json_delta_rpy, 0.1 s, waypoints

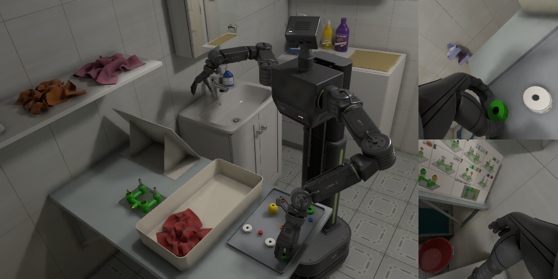R 273 -536 207, 0 0 -100, 90 -43 0, 81, tips 13 -10 103, 18 89 104, 3 90 105, -11 90 102, -24 88 86. L 567 416 32, 0 0 -100, -94 -34 0, 45, tips 13 -11 104, 20 -68 106, 5 -68 105, -8 -34 56, -18 -33 50. Base. Camera 1110 981 1038, -40 -73 -55, -83 55 -11

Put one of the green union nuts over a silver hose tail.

{"right": {"position": {"x": -0.6, "y": 0.2, "z": 0.2}, "thumb": {"thumb_x": 0.0, "thumb_y": 0.1, "thumb_z": 0.0}}, "left": {"position": {"x": 0.0, "y": -0.3, "z": -13.2}, "rotation": {"roll": 0.1, "pitch": -0.3, "yaw": -0.3}, "grip": 0.54, "thumb": {"thumb_x": 0.1, "thumb_y": 0.3, "thumb_z": 0.0}, "index": {"index_x": 0.0, "index_y": -0.8, "index_z": 0.0}, "middle": {"middle_x": 0.0, "middle_y": -0.5, "middle_z": 0.0}, "ring": {"ring_x": 0.0, "ring_y": 0.0, "ring_z": -1.7}, "little": {"little_x": 1.1, "little_y": 0.4, "little_z": 0.0}}, "base": {"forward": -0.2, "left": 0.0, "turn_left": 0.0}}
